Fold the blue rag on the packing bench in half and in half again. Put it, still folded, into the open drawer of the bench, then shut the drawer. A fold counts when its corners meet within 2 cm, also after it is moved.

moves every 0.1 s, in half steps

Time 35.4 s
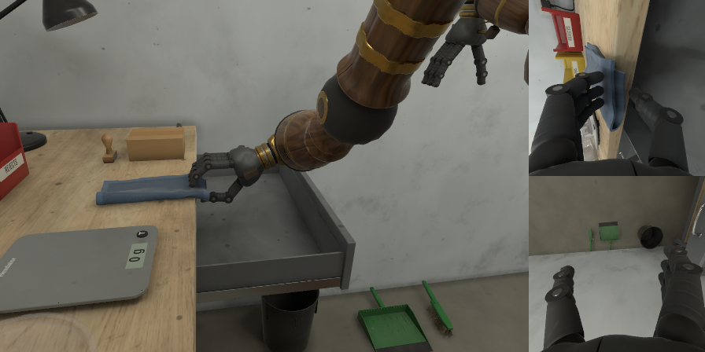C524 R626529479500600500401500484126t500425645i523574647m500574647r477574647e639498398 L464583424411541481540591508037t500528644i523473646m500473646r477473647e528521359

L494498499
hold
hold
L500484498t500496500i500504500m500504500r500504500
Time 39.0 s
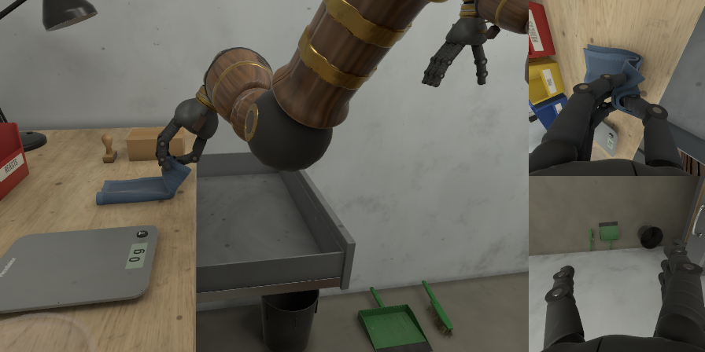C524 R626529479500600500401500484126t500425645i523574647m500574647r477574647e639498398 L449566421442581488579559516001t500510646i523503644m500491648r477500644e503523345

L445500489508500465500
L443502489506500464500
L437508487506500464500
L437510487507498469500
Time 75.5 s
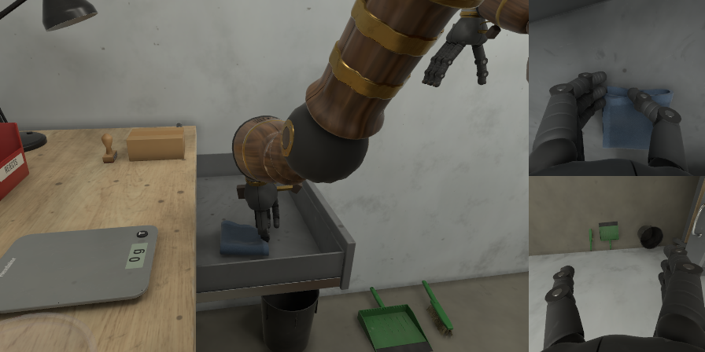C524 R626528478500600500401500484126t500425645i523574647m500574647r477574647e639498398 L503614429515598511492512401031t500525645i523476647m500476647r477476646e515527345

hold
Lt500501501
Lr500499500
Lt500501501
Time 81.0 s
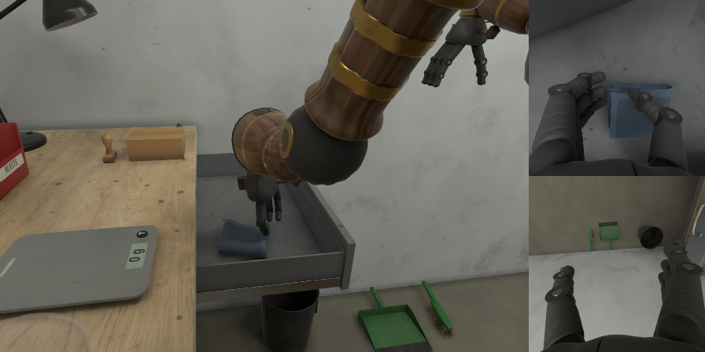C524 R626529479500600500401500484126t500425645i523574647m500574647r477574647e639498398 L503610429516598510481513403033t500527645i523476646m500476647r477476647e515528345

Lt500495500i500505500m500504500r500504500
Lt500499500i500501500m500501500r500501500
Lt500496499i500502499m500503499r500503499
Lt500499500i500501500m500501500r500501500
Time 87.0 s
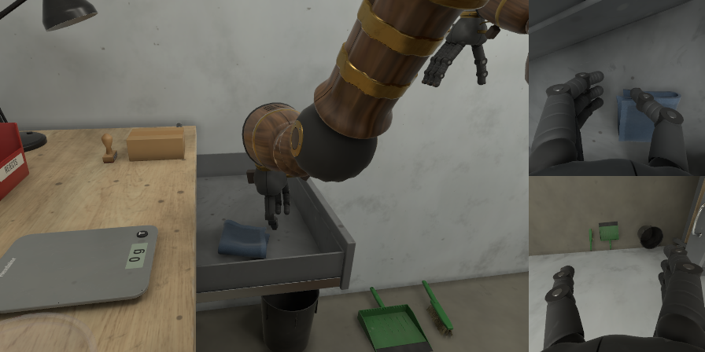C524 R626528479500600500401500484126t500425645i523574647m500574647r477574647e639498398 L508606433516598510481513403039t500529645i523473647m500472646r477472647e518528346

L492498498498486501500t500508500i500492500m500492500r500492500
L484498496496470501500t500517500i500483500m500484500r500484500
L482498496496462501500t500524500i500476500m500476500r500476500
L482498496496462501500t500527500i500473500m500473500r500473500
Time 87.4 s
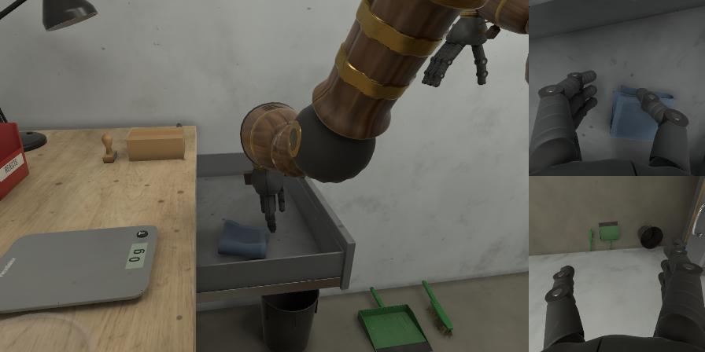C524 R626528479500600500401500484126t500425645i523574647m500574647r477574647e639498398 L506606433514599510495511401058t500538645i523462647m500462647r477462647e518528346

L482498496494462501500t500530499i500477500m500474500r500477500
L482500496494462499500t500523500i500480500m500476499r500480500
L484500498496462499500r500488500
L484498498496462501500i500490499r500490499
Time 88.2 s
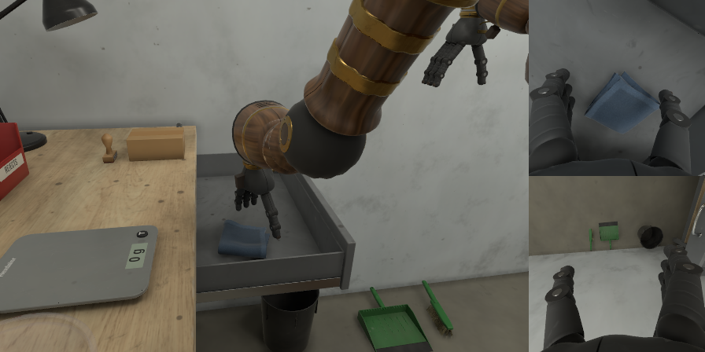C524 R626528479500600500401500484126t500425645i523574647m500574647r477574647e639498398 L498606432508599508550503413126t500574645i523426646m500425646r477426646e515527347

L482500496496462501500
L482498496496462501500
L482498498494464499500
L484500498494464499500
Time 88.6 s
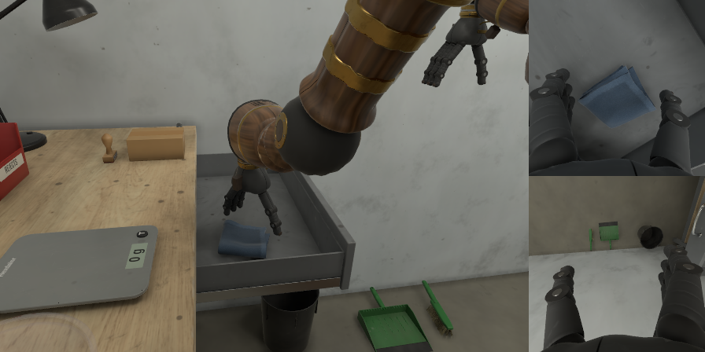C524 R626528478500600500401500484126t500425645i523574647m500574647r477574647e639498398 L494606431505600506575500434126t500576645i523426646m500426646r477426646e513526348

L484498498496462501500
L484498496496462501500
L482498496494464501500
L482500496494464501500
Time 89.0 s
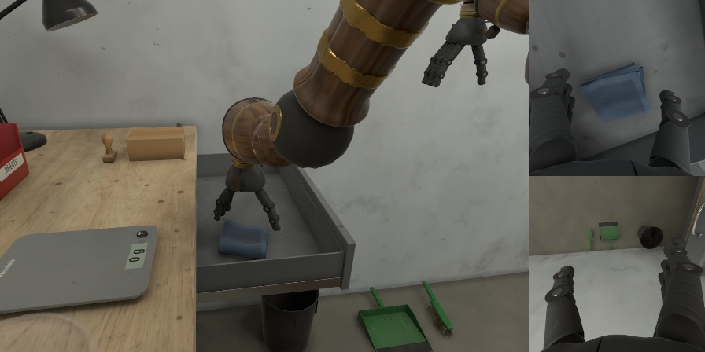C524 R626529479500600500401500484126t500425645i523574647m500574647r477574647e639498398 L491606430504600504589498455126t500576645i523426646m500426646r477426646e512524349

L482502498496462501500
L482506498496462501500
L484518498496468499500
L488532497496476499500
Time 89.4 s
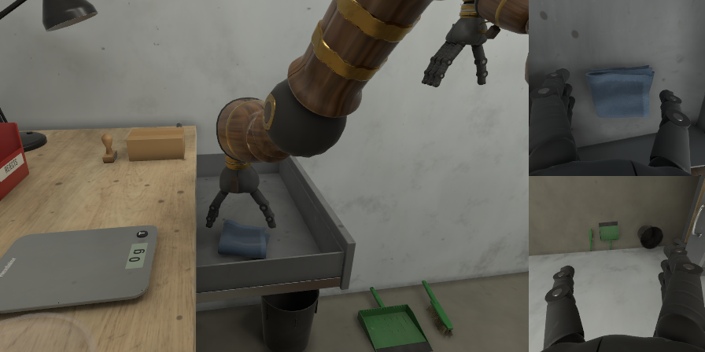C524 R626528479500600500401500484126t500425645i523574647m500574647r477574647e639498398 L487608430503600501599497484126t500576645i523426646m500426646r477426646e510521353

L494536499498486500500
L500532500
L502520500
hold
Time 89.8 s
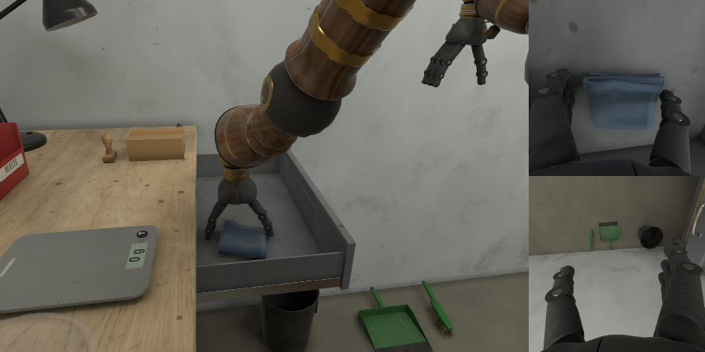C524 R626529479500600500401500484126t500425645i523574647m500574647r477574647e639498398 L486615430504600500599496490126t500576645i523426646m500426646r477426646e510517358

hold
hold
L507500497
L515502495
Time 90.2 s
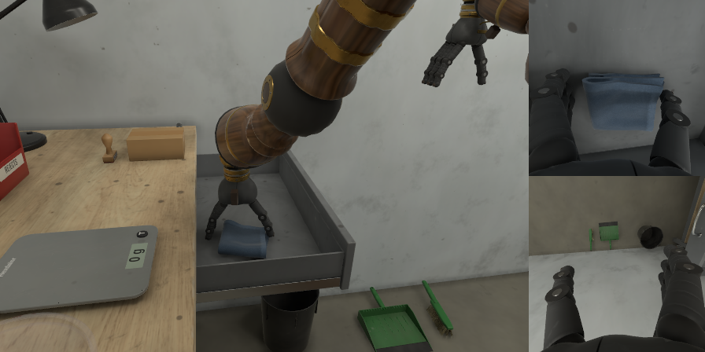C524 R626528478500600500401500484126t500425645i523574647m500574647r477574647e639498398 L486615430503600500599497490126t500576645i523426646m500426646r477426646e510518358

L521502497
L519500496
L517498498
L515498495
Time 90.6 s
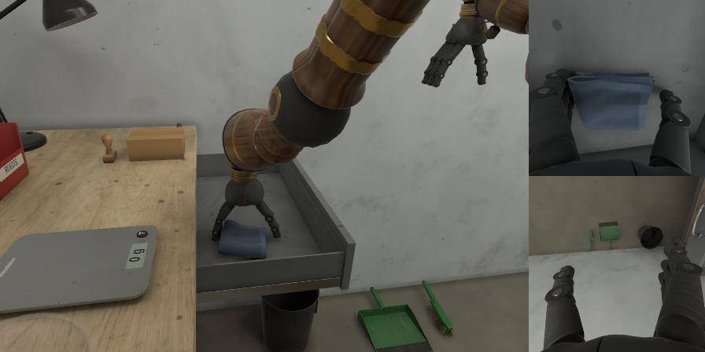C524 R626528479500600500401500484126t500425645i523574647m500574647r477574647e639498398 L490615429503600500599497490126t500576645i523426646m500426646r477426646e512520355

L513496497
L511496498
hold
hold
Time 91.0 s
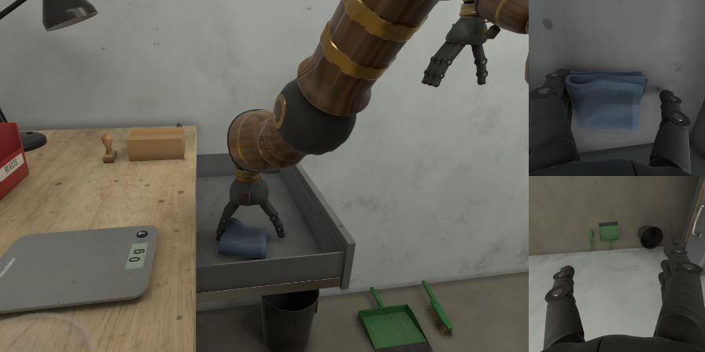C524 R626528479500600500401500484126t500425645i523574647m500574647r477574647e639498398 L493615429503600500599497490126t500576645i523426646m500426646r477426646e514522354

hold
L496500499500500502500t500491500i500509500m500509500r500509500
L492500500t500494502i500502501m500502501r500502501
L492500500500500502500t500494502i500503501m500503501r500503501
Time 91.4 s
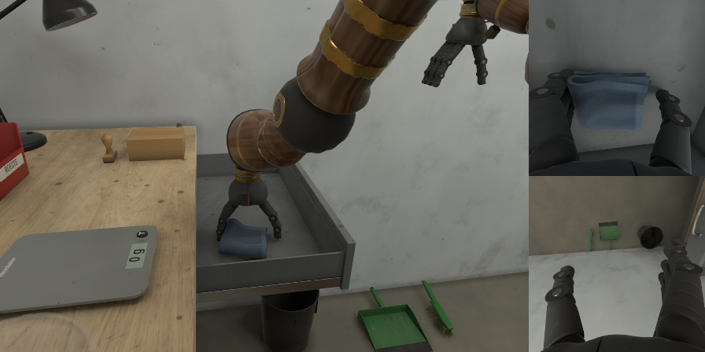C524 R626528479500600500401500484126t500425645i523574647m500574647r477574647e639498398 L492615429502600500599498490123t500570646i523430647m500430647r477430647e513522354

L492500500t500497500i500504500m500504500r500504500
L492500500t500498499i500504500m500504500r500503500
L492500500i500503499m500503499r500503499
Lt500498499i500503499m500503499r500503499
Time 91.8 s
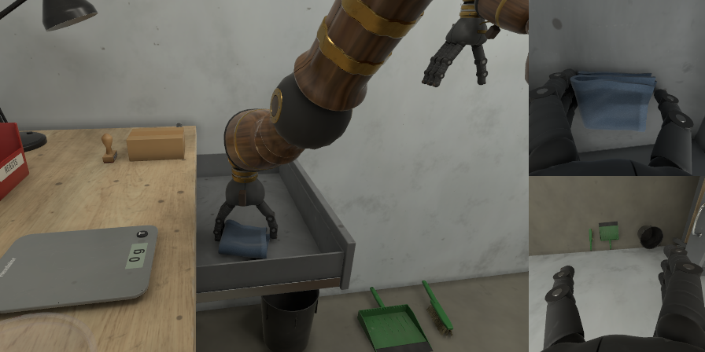C524 R626528479500600500401500484126t500425645i523574647m500574647r477574647e639498398 L490615429502600499599498490115t500567645i523435647m500434647r477434647e513521355

L500500500
L502502500501500502500t500499500i500501500m500501500r500499500
L502502500501500504500t500494501i500503501m500503501r500502501
L502502499501500506500t500500501i500501500m500501500r500501500
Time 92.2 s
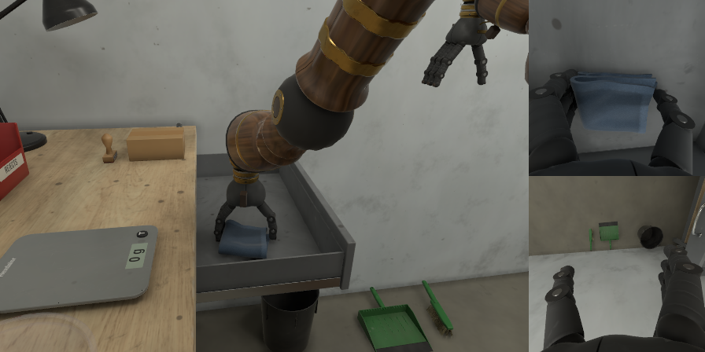C524 R626528479500600500401500484126t500425645i523574647m500574647r477574647e639498398 L490616429500600500599500490109t500564646i523438647m500437647r477436647e513521355

L500502500t500496501i500503500m500503500r500504500
L500502500501500502500t500492502i500505501m500505501r500506501
Lt500489501i500506501m500506501r500506501
Lt500491501
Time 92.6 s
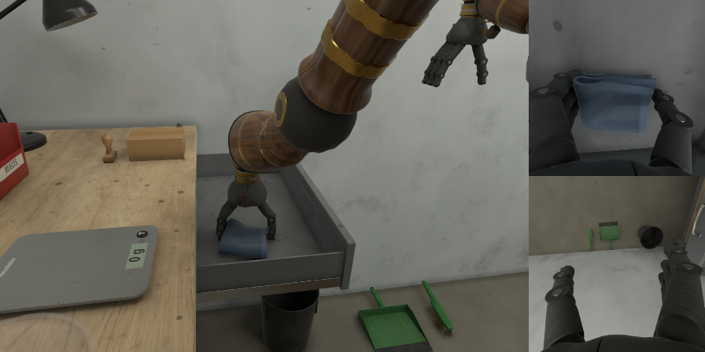C524 R626528478500600500401500484126t500425645i523574647m500574647r477574647e639498398 L490616429499600501599501490100t500560647i523443648m500442648r477442648e514521354

Lt500496500i500502500m500502500r500502500
Lt500499499r500500499
Li500494499m500494499r500494499
Lt500499500i500496500m500496500r500496500
Li500496500
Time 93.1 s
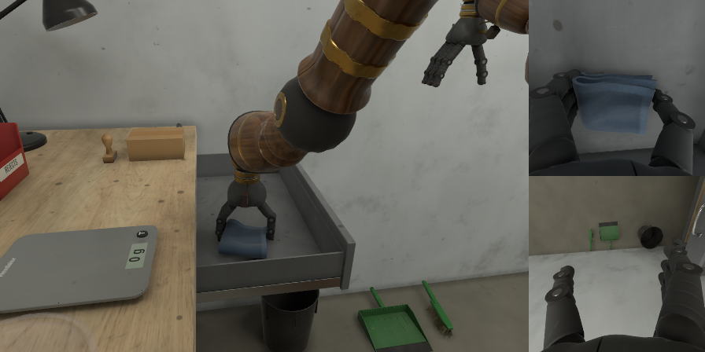C524 R626529479500600500401500484126t500425645i523574647m500574647r477574647e639498398 L490616429499600501599501490102t500559646i523440647m500440647r477439647e514521354

Li500497500m500497500r500498500
Li500497500m500497500r500497500
Li500497500m500497500
Li500497500m500497500r500497500
Li500497500m500497500r500497500
L499502498500500502500i500497500m500497500
Li500497499m500497499r500497499
Li500497499m500497499r500497499
Li500497499m500497499
Li500498500m500498500
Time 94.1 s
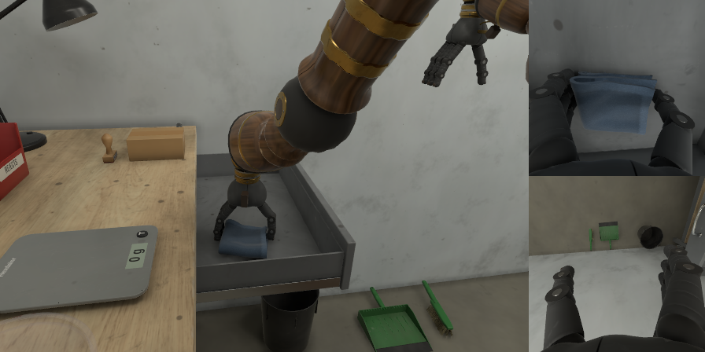C524 R626528478500600500401500484126t500425645i523574647m500574647r477574647e639498398 L490616429498600500599502490112t500560646i523431647m500431647r477431647e514521354

Lt500509500r500499500
L498498500t500518498i500495500m500496500r500495500
L498494500t500520497i500496500m500496500r500495500
L498490501t500511498
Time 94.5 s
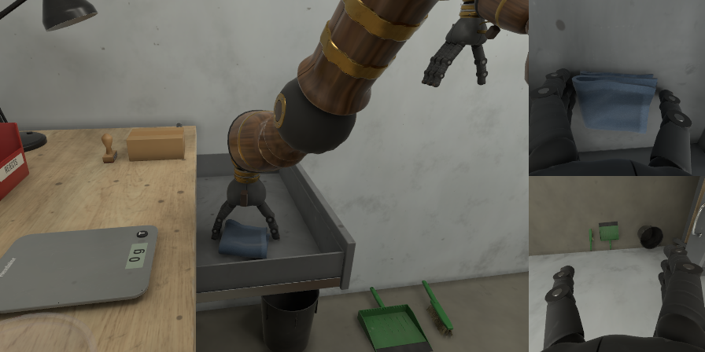C524 R626529479500600500401500484126t500425645i523574647m500574647r477574647e639498398 L490615429498600500599502490126t500577644i523426646m500426646r477426646e514522354

L498490500t500502500
L500486498t500497501
L502482499
L502476499
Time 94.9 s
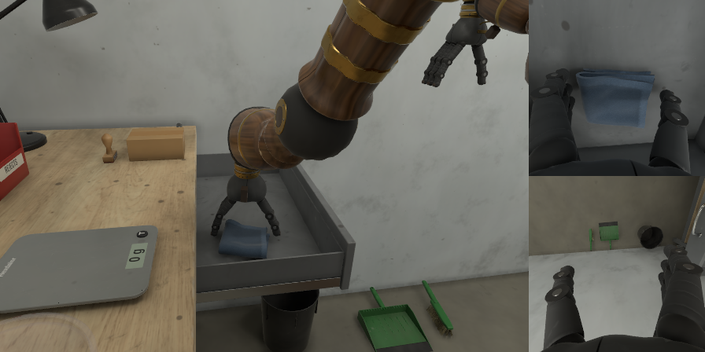C524 R626528479500600500401500484126t500425645i523574647m500574647r477574647e639498398 L490612429498600500599502490126t500576645i523426647m500426647r477426646e514523352

L504468499
L507462497499506498500
L513460499499514498500
L521470497499522498500
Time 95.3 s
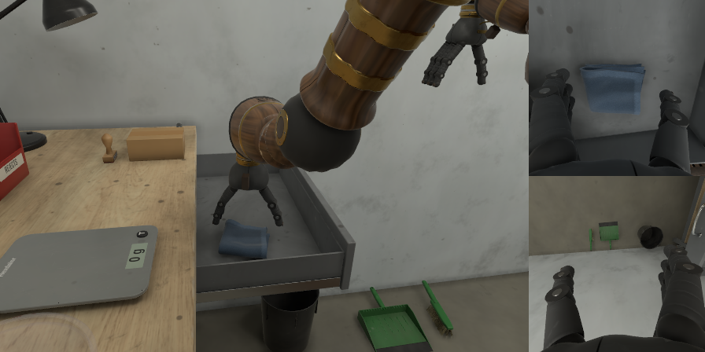C524 R626528479500600500401500484126t500425645i523574647m500574647r477574647e639498398 L492604429499600500598501483126t500575645i523426647m500426647r477426646e514525348

L532484493497528495500
L536492494497530495500
L538496495499530496500
L539496493497530493500
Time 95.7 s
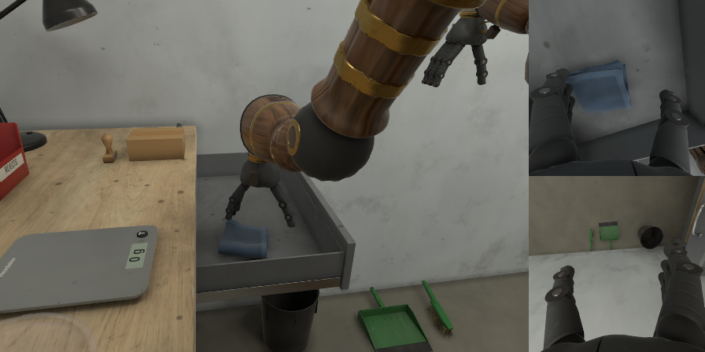C524 R626528479500600500401500484126t500425645i523574647m500574647r477574647e639498398 L500603427502600498592498461126t500576645i523426647m500426647r477426646e518527346

L539496493497530493500
L538496495499530496500
L536498494499530496500
L521498497499518498500
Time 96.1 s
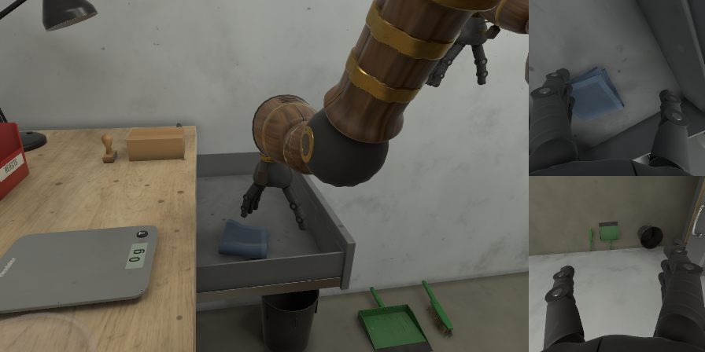C524 R626528479500600500401500484126t500425645i523574647m500574647r477574647e639498398 L508602426505600496581494442126t500576645i523426647m500426647r477426646e522529345

hold
L500498500
hold
L500496498t500496500i500504500m500504500r500505500
